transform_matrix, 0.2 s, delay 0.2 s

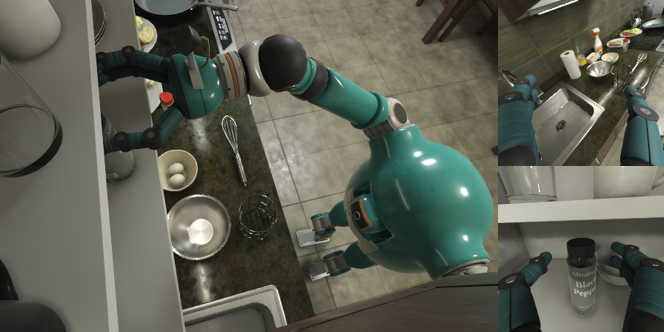R 674 -134 691, 100 8 0, 8 -100 1, 88, tips 0 -53 146, 12 52 147, -12 52 147. L 342 266 393, 73 -60 -32, -68 -66 -31, 126, tips 0 75 145, 12 -74 147, -12 -74 147. Camera 569 113 1011, -14 -37 -92, -97 25 4
right matrix: 0.003 0.076 0.997 0.674 0.012 -0.997 0.076 -0.134 1.000 0.011 -0.004 0.691; gripper: 0.088; thumb: 0.000 -0.053 0.146; index: 0.012 0.052 0.147; middle: -0.012 0.052 0.147
left matrix: 0.022 -0.678 0.735 0.342 -0.447 -0.664 -0.600 0.266 0.894 -0.315 -0.318 0.393; gripper: 0.126; thumb: 0.000 0.075 0.145; index: 0.012 -0.074 0.147; middle: -0.012 -0.074 0.147

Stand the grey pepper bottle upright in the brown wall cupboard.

right matrix: 0.008 0.075 0.997 0.599 0.004 -0.997 0.075 -0.142 1.000 0.003 -0.008 0.691; gripper: 0.090; thumb: 0.000 -0.054 0.145; index: 0.012 0.053 0.146; middle: -0.012 0.053 0.146
left matrix: 0.022 -0.678 0.735 0.342 -0.447 -0.664 -0.599 0.266 0.894 -0.315 -0.317 0.393
